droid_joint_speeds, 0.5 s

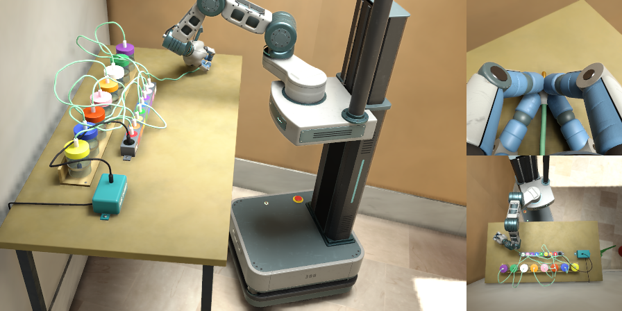R joints 70 -52 61 93 62 39 -141, 308 -480 24, -60 -53 -60, -15 81 -57, 11, tips 0 -13 155, 11 0 154, 0 18 157, -19 0 157. Torso joints 580. Base. Camera 734 1453 1049, -23 -76 -61, -97 24 6

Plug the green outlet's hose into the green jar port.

[-0.06, 0.05, -0.25, 0.07, 0.14, 0.09, -0.20, 1.00, 0.000, -0.007, 0.003, 0.011, 0.000, 0.005, 0.000, 0.011, 0.004, -0.009, 0.000, 0.006, 0.000, 0.000, 0.000, 0.000]
